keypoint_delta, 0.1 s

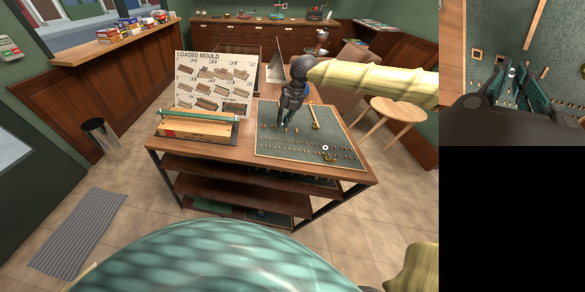R 294 431 542, 0 100 -1, 98 0 -19, 15. Camera 492, 0 74 67, 100 0 0

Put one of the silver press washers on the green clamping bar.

R446465507505501499494501501
